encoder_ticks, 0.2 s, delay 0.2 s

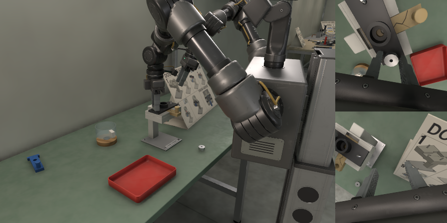R joints 147 35 -121 134 -52 15 -21, 444 -184 243, 34 20 -92, 51 -86 0, 56. L joints 139 -3 -129 103 -40 40 -125, 470 22 190, 0 0 -100, -63 78 0, 35. Torso joints 614. Camera 40 915 570, 36 -85 -38, -92 -39 0
3725,2447,677,3570,1454,2222,1809,56,3635,2017,585,3214,1598,2505,629,35,614

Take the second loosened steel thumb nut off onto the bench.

3724,2447,677,3570,1454,2222,1808,56,3635,2016,584,3213,1599,2506,628,16,614
